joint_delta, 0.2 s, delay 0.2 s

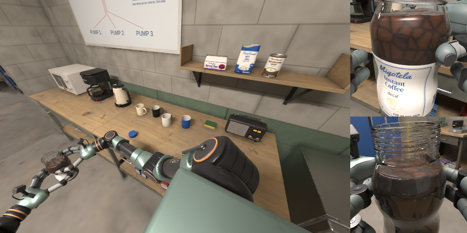R joints 37 6 55 89 -68 4, 708 -85 196, 44 90 -8, 90 -44 0, 72, tips 0 -44 145, 12 44 147, -12 45 147. L joints 41 -9 43 81 -59 -5, 705 -67 162, 40 -91 -9, -92 -40 0, 96, tips 0 59 146, 12 -55 147, -12 -55 147. Torso joints 803. Camera 99 -78 699, 38 -70 -60, -88 -48 0

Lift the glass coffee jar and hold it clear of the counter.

R499500503500500502485t500536491i500471495m500471495 L515494471505509485487t500495500i500508500m500508500
